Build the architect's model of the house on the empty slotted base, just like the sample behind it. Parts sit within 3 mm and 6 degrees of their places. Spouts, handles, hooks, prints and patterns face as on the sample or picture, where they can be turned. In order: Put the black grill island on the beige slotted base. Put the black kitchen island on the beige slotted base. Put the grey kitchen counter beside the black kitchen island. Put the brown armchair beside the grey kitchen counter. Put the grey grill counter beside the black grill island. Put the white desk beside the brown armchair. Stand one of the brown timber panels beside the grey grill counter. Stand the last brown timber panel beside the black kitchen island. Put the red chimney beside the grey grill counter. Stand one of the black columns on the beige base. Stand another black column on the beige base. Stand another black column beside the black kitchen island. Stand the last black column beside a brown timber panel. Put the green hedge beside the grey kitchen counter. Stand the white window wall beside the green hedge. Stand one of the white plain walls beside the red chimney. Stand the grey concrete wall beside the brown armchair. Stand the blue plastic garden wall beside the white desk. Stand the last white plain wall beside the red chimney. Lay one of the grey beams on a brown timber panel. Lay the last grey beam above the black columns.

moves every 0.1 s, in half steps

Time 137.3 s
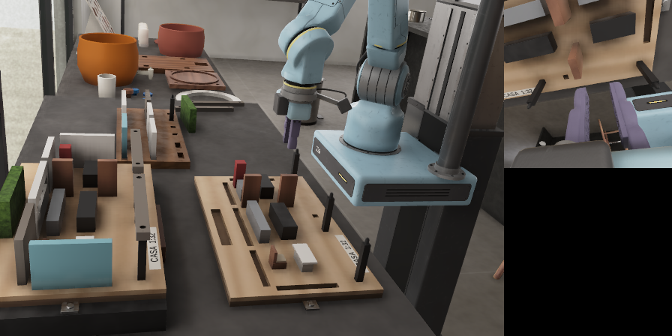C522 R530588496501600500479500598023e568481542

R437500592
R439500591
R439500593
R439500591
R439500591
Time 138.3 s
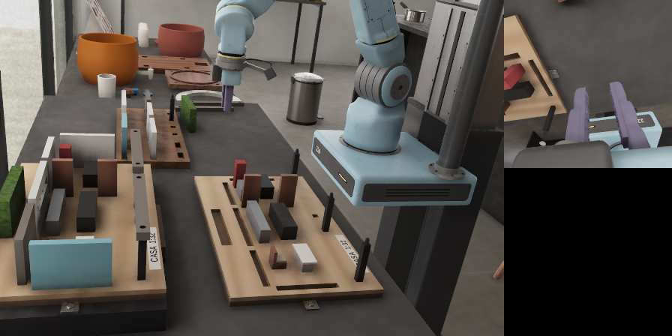C522 R495588548501600499479501598023e551480563

R437500594
R437500592
R439500593
R439500595
R439500595
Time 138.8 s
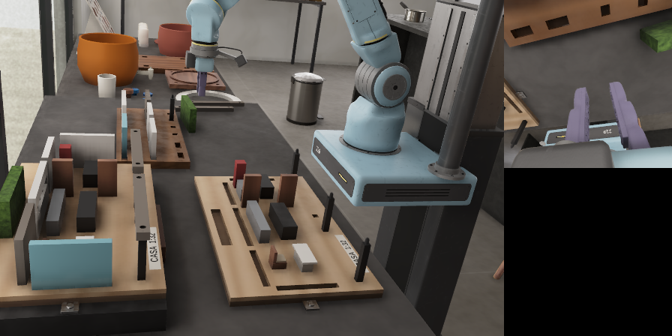C522 R478588574501600499479501598023e539485573

R439500591
R439502593e453530532
R442510587e451534532
R447520578
R460530561
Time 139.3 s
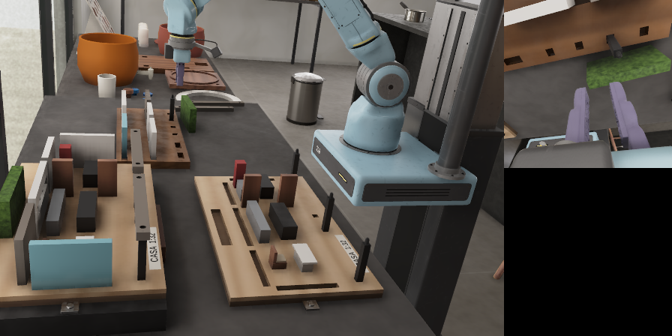C522 R461590598501600499479501598023e526493583

R475532537
R490520515
R497506504
hold
hold
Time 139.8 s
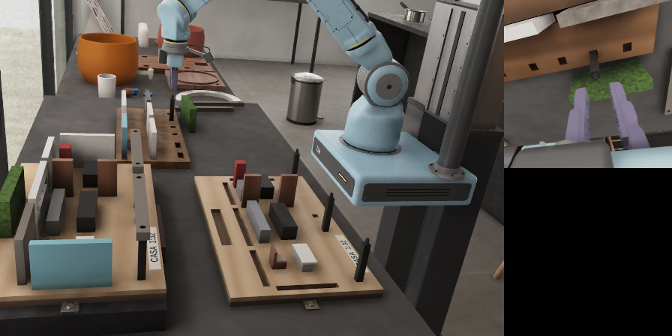C522 R458595603501600499479501598023e522497586

R500512500
R500528500
R498552500
R500564502
R500556502
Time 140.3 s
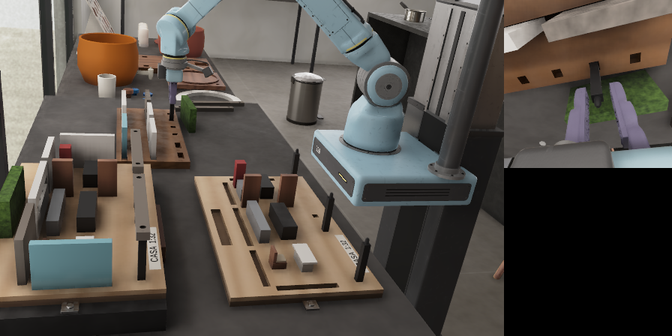C522 R458606603501600499479501598023e518502586

R500536502
R500518500
hold
R500500500
hold
R500500500500500500486
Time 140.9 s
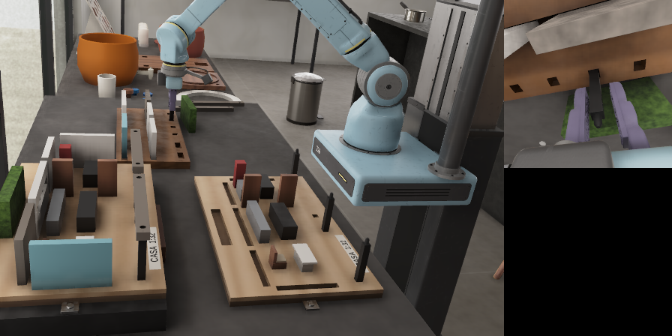C522 R458610603501600499479501598023e516504587

R500500502
R499500506
hold
R500496500
R500486500500500500497
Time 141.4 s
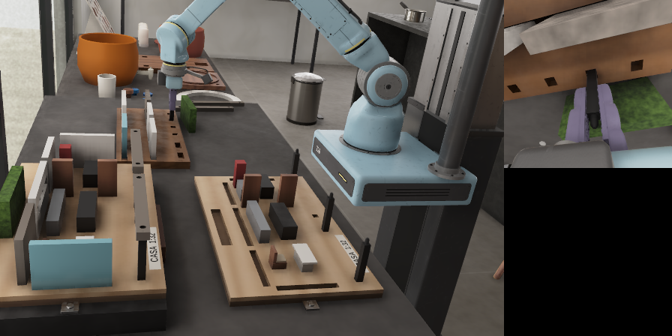C522 R458610604501600499479501598011e516504587

R500470498500500500497
R505442491500500500497
R515420480
R527412465
R537420448
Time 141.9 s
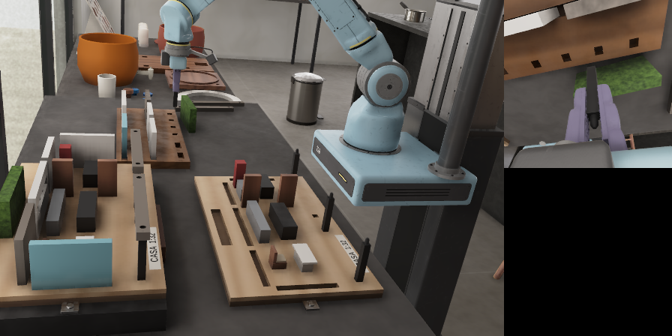C522 R461593599500600499479501598011e525494584

R547438434
R554456425
R560474415
R560490413
R560498413
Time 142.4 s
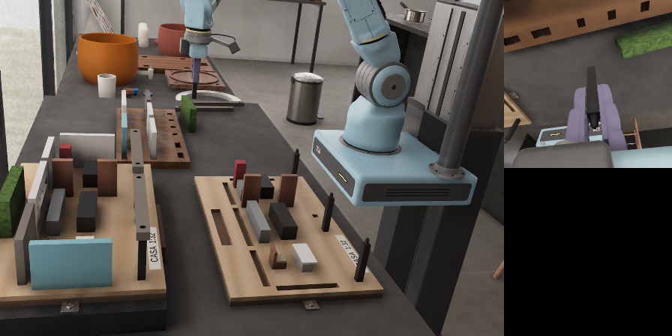C522 R474583581500600499479501598011e541483575

R562500411
R562500411
R560500413
R560500413
R562500411
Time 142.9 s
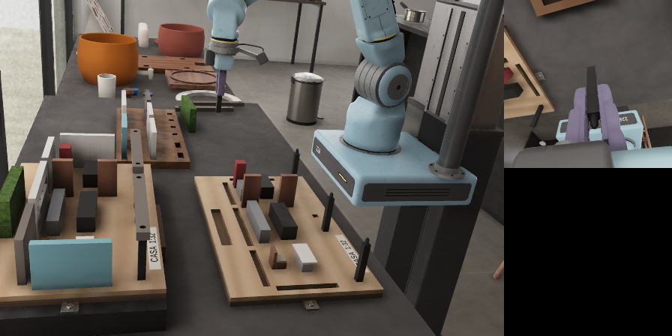C522 R493582555501600500479501598011e553478567

R562500413
R562500413
R562500413
R562500411
R560500411
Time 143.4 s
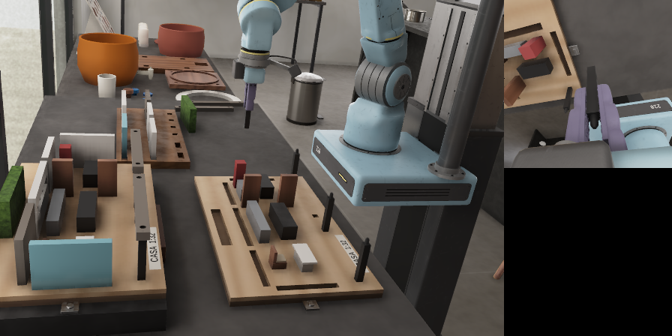C522 R510582531501600500479500598011e562476560

R562500411
R562500413
R562500411
R562500411
R562502413e526510459
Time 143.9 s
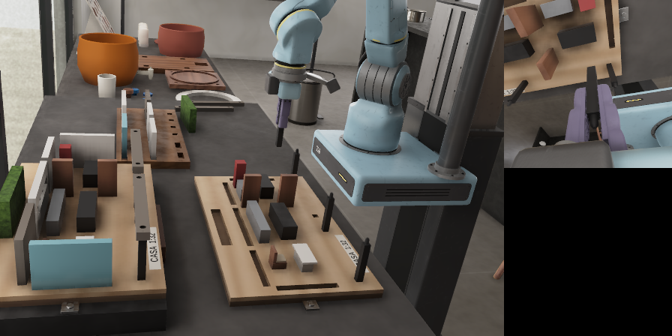C522 R527583507501600500479500598011e569477551

R562506413
R562516413
R555536421
R547558432
R535576452
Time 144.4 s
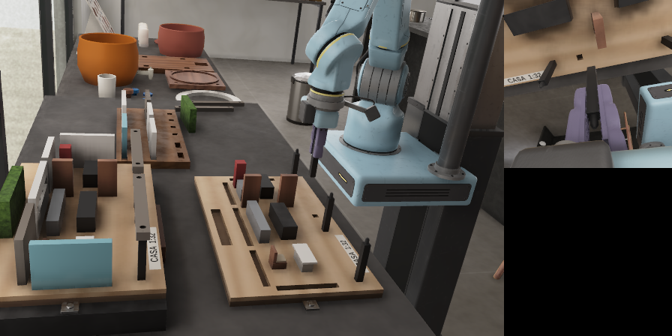C522 R543590486501600501479500598011e572483536

R520582470
R508566487
R503542496
R500518502
hold
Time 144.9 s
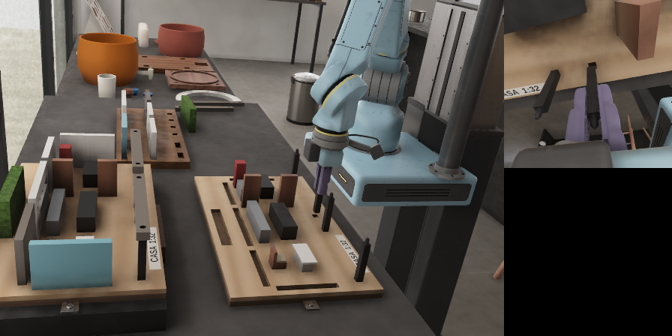C522 R546605482501600500479500598011e570490526

hold
hold
R502502500
R502506502
R502510502500500502500
R502510502
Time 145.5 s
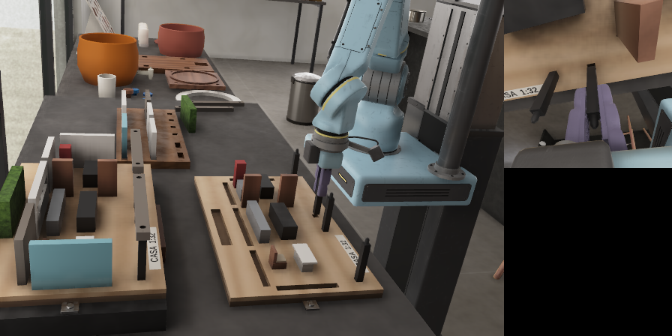C522 R546606482500600500479500598011e570490526

R502510500
R500512500
R500512500
R502508500
hold
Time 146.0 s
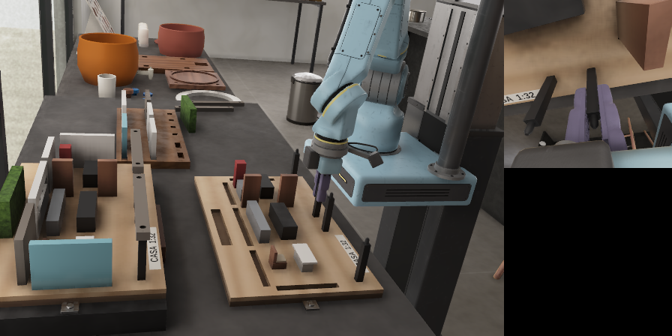C522 R546609482500600500479500598011e569492524

hold
R502500498500500498519
R503500496
hold
R498498498500500500500
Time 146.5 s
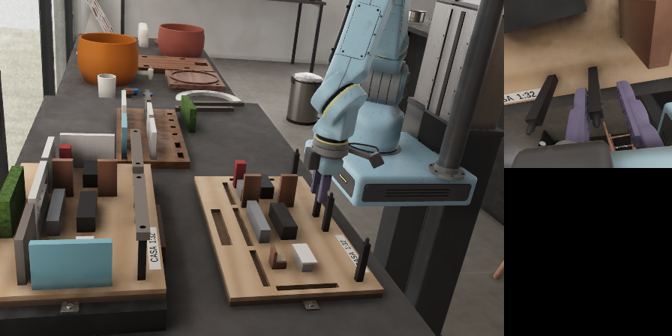C522 R546609482500600500479500598030e569492524

R498486500
R500470500
R500448500
R500436502
R494446511500504500500
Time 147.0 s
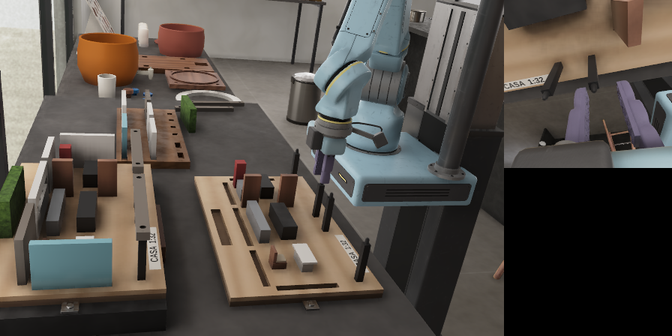C522 R546597482500600500480500598030e572487530

R487464522500508500500
R470486542500516500500
R457496567500524500500
R447500582500528500500
R444500587500530500500
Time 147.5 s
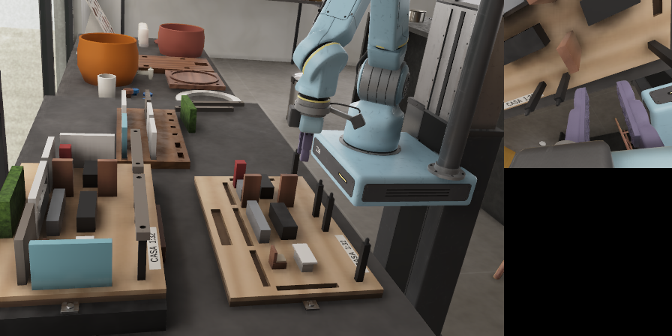C522 R536594498500600500499500600030e570482539

R442500589500532500500
R442500589500532500500
R439500593502532500500
R441500591502532500500
R441500591500532500500
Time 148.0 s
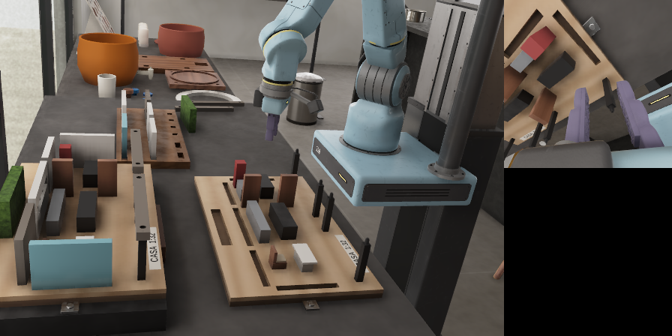C522 R519594522500600500529500596030e564480549

R444500589500532500500
R442500589500530500500
R442500589500530500500
R441500591500532500500
R441500591500534500500
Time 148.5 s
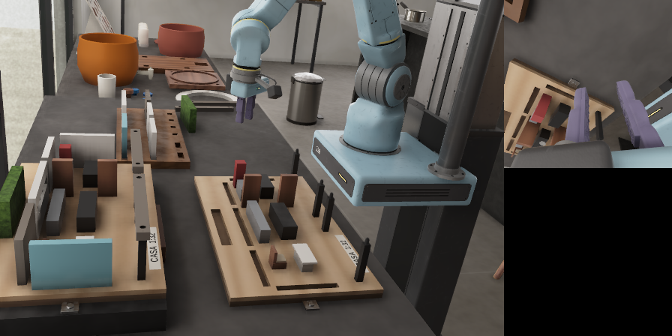C522 R503594547500600499557500583030e555480557

R444502589500532500500
R444502589502530500500
R441500591500532500500
R442500589500532500500
R441500591500532500500
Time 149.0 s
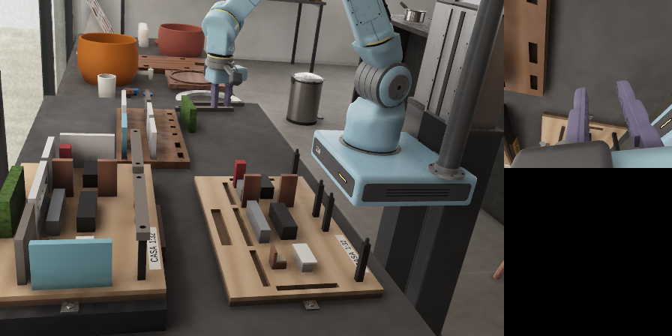C522 R488594571500600499578500562030e544483564

R444500589500532500500
R441500591500532500500
R442502589500530500500
R446510586500530500500
R451520576500528500500
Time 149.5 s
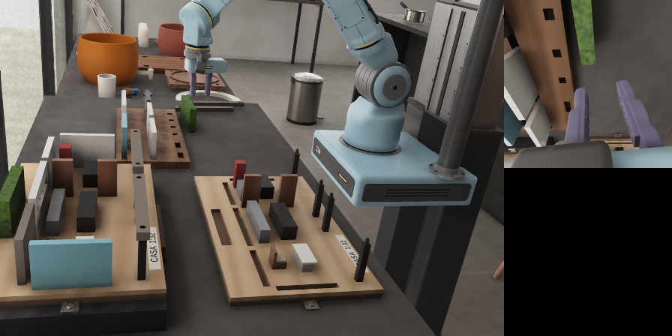C522 R472596595501600499593500537030e531491572

R464530556500520500500
R477530533500512500500
R490518517
hold
hold
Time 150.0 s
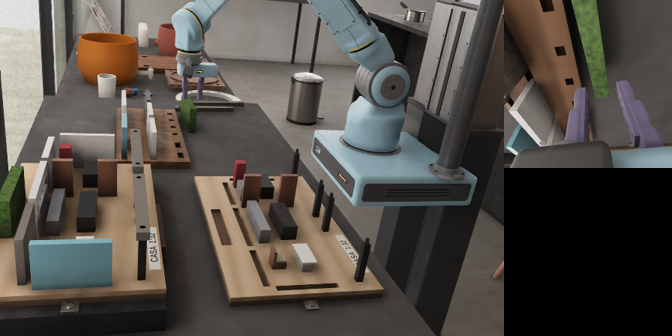C522 R468601602501600499596500529030e523497576

hold
R499512504
R498524512502500500500
R495542522
R495552526
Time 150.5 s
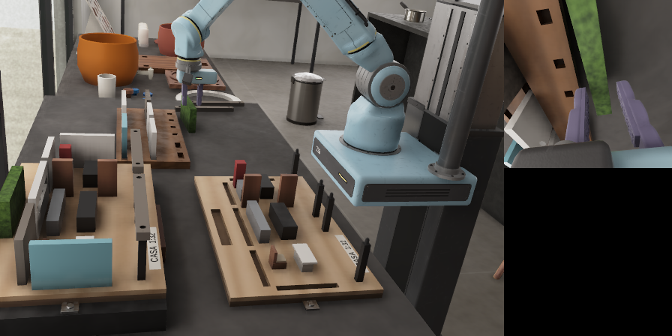C522 R467606604501600500596500529030e520499577

R495546524
R498530516
R499514508
hold
hold
hold
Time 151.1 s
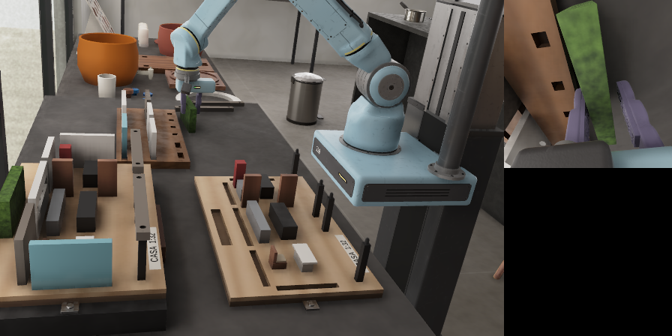C522 R466613608501600499596500529030e516504580

R502500500502500500484
R504500501
hold
R502498498
R501486494
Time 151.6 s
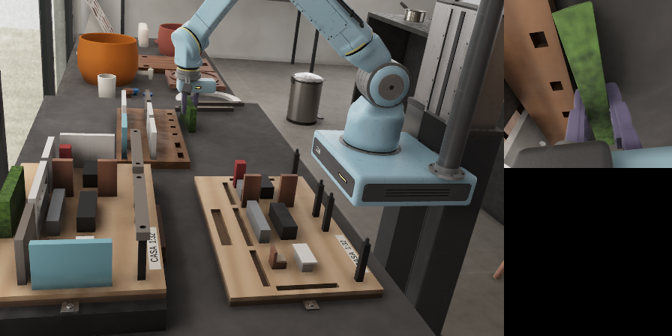C522 R467613608500600500596499529019e516504580

R502470486500500500493
R507450465500502500504
R512440439
R518450414
R521474404500502500500
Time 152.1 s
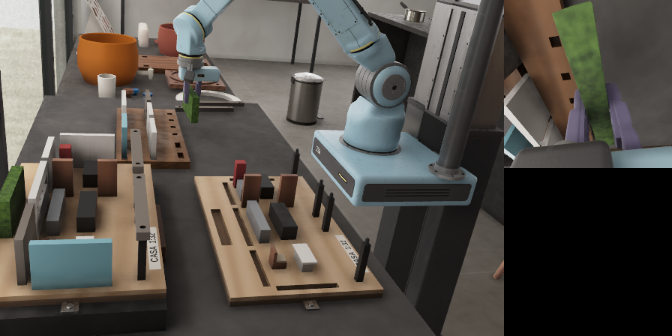C522 R470601595500600500596500528018e525496571

R520490398
R520496398e528492439
R520500398498502500500e526496439
R520500396e528498443
R520500396500502500500e530498445
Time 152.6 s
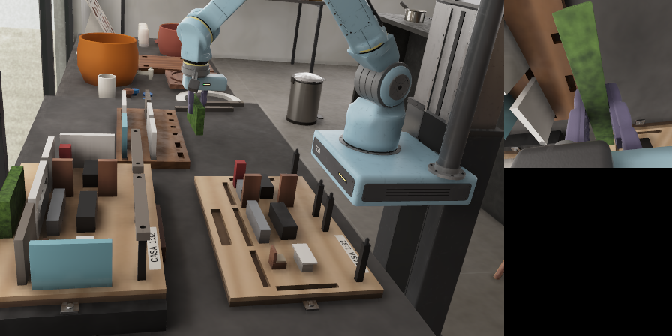C522 R475600567500600500596500527018e533493555

R520500398
R520500398
R522500394498502500500
R522500396
R520500398500502500500
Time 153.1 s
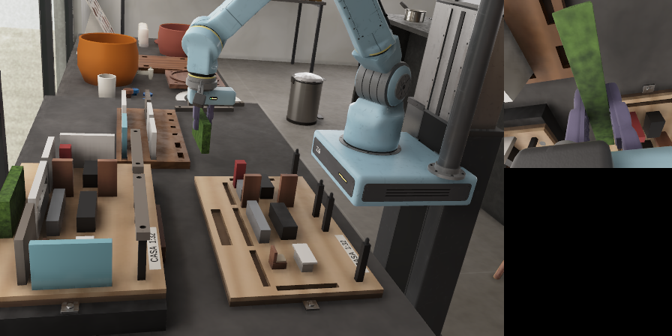C522 R481600539501600500597500525018e541494541

R520500396
R522498396
R522500398500502500500
R520500398
R520500396
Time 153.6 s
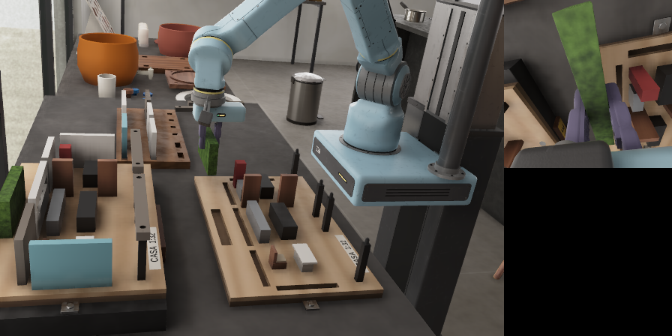C522 R487600510501600501597499523018e549499527

R522500398498502500500
R522500396
R520500396
R520500396500502500500
R522502398
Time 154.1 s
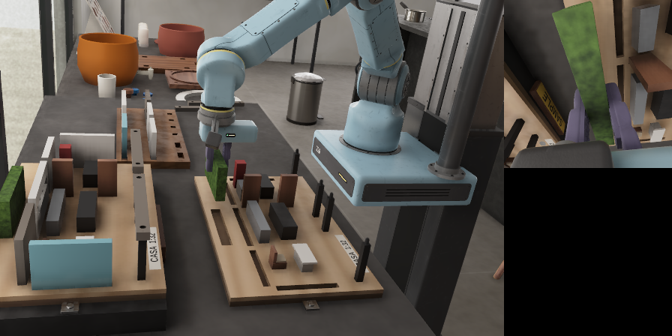C522 R493600483501600500598499522018e554507514

R521510402
R518522412
R513530435
R509528461
R504516482498502500500
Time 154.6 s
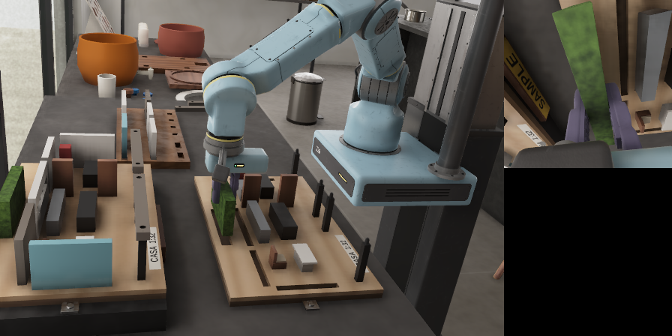C522 R497606462501600500598499521018e556519505

hold
R500500502500500500500
R500498502
hold
R500504500
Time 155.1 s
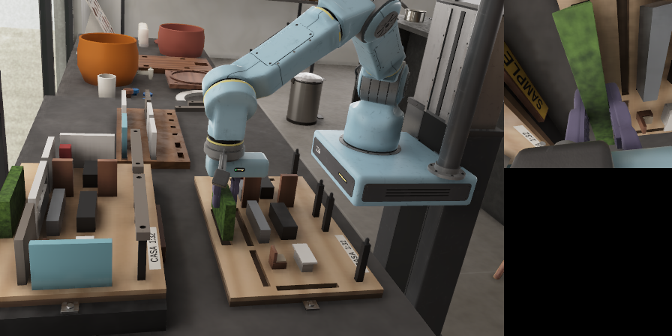C522 R497607462501600500598499521018e556520504

R500508500502500500500
R500512500
R500510500
R500512502
R500512502
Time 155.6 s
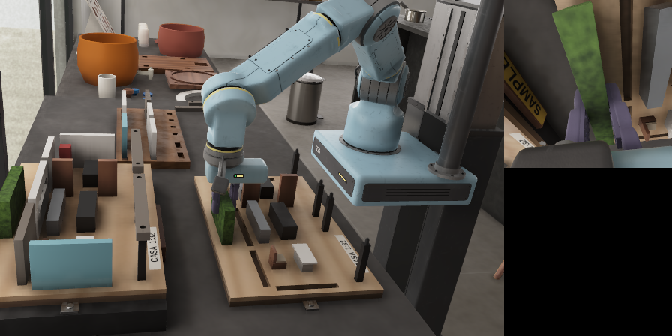C522 R497610462501600501598499521018e556521504

R500508500
hold
hold
R498502500500500500510
R496502499500500500508
hold
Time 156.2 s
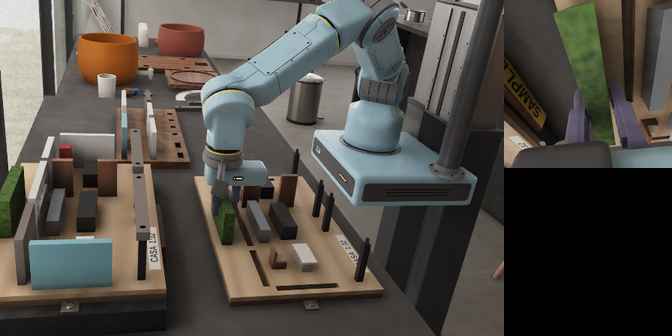C522 R497611462501600501598499521027e555522503

R498496500
R500484500
R500466500
R500440502
R497420506
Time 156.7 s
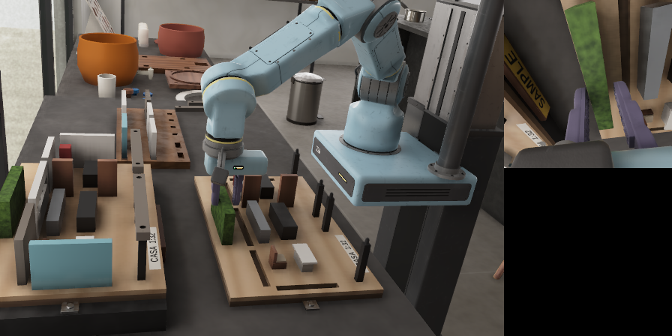C522 R497604462501600501598499521027e556519505

R487422522
R474442545
R458472571
R452490588
R447498596
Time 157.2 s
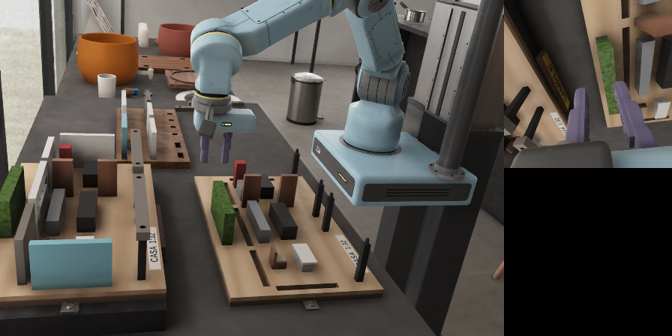C522 R489591476501600501598499521027e553509514

R445500598
R445500596
R443500597
R445500598
R444500599
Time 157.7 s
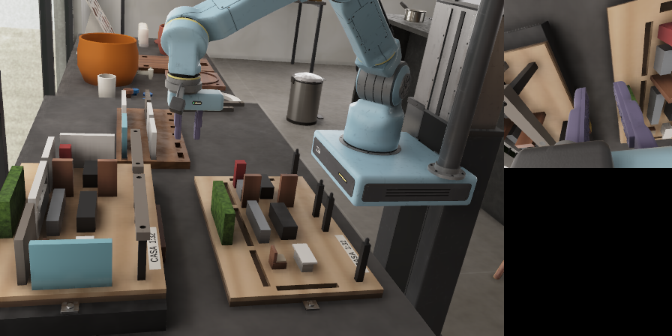C522 R473591503501600500598499521027e543505525

R447500598
R447500596
R445500596
R445500598
R444500599
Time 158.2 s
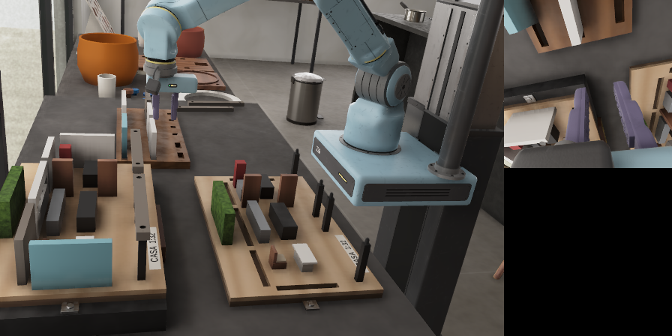C522 R458591529501600500598499521027e531505538

R447500598
R447500596
R445500598
R445500598
R445500598498500500500
